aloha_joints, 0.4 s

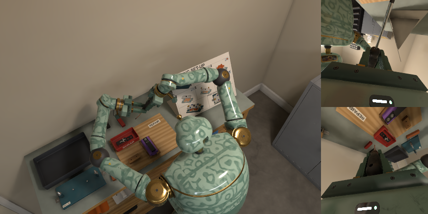R joints 137 22 -85 97 -96 84 2, 511 34 246, 31 46 -83, -82 58 2, 33. L joints 114 31 -85 71 -50 105 70, 524 53 218, -52 -79 -33, 84 -54 0, 26. Torso joints 189. Base. Camera -222 366 1269, 53 -29 -79, -55 -83 -6
[1.986, 0.541, -1.475, 1.231, -0.873, 1.840, 1.220, 0.24, 2.393, 0.386, -1.483, 1.696, -1.682, 1.466, 0.032, 0.30, 0.189, 0.000, 0.000, 0.000]

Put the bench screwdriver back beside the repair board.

[1.986, 0.541, -1.475, 1.230, -0.872, 1.840, 1.220, 0.15, 2.393, 0.384, -1.483, 1.696, -1.683, 1.465, 0.035, 0.55, 0.189, 0.000, 0.000, 0.000]
